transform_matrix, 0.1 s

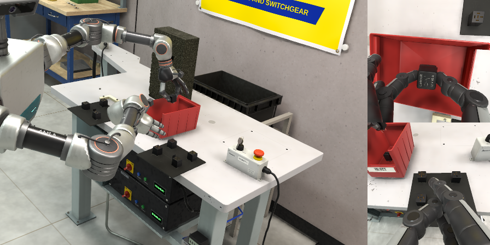R 542 250 152, 50 67 -55, 80 -60 0, 0, tips 0 26 136, 23 9 155, 0 33 156, -23 9 156. L 583 553 172, 27 -4 -96, -67 -73 -16, 21, tips 0 18 144, 23 -78 145, 0 -21 147, -23 -78 145. Base. Camera 631 -1261 921, 1 90 -43, 99 4 12
right matrix: 0.328 0.799 0.504 0.542 0.437 -0.601 0.670 0.250 0.838 0.001 -0.546 0.152; gripper: 0.000; thumb: 0.000 0.026 0.136; index: 0.023 0.009 0.155; middle: 0.000 0.033 0.156; ring: -0.023 0.009 0.156
left matrix: 0.693 -0.668 0.271 0.583 -0.686 -0.727 -0.039 0.553 0.223 -0.158 -0.962 0.172; gripper: 0.021; thumb: 0.000 0.018 0.144; index: 0.023 -0.078 0.145; middle: 0.000 -0.021 0.147; ring: -0.023 -0.078 0.145
base: 0.000 0.000 0.000

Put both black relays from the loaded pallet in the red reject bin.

right matrix: 0.328 0.799 0.504 0.542 0.437 -0.601 0.669 0.250 0.838 0.001 -0.546 0.151; thumb: 0.000 0.031 0.132; middle: 0.000 0.019 0.154
left matrix: 0.649 -0.683 0.335 0.593 -0.683 -0.717 -0.140 0.543 0.336 -0.138 -0.932 0.147; gripper: 0.006; thumb: 0.000 -0.010 0.129; index: 0.023 -0.077 0.145; middle: 0.000 0.021 0.122; ring: -0.023 -0.079 0.145
